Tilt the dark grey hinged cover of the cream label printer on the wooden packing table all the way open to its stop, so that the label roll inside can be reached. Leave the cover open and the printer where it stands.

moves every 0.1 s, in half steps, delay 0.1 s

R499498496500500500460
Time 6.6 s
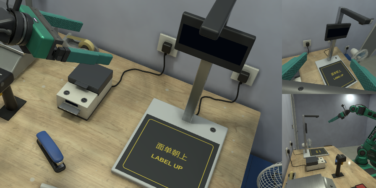C546 R486632418574548547556497417128e369627305

R496504506497498503460
R493516517493496509460
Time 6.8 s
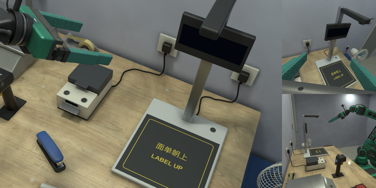C546 R486632418574548547556496417128e369627305

R489532534486492516500
R484546548482488519463
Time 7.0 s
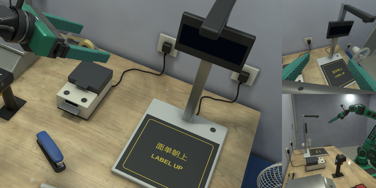C546 R485635421571553547557496418098e371626306

R481560558481484524500e572464565
R479566559479484525500e575466571
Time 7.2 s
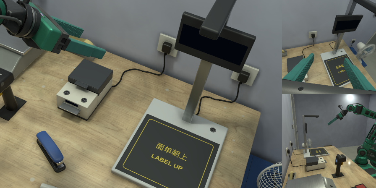C546 R483640427564561546562495422083e376623310

R479574559480484526500e589466570
R477582561482484526500
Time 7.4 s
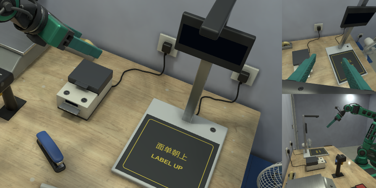C546 R481648434555571544567495426076e382621315

R477586559484484525500
R475586556485486523500
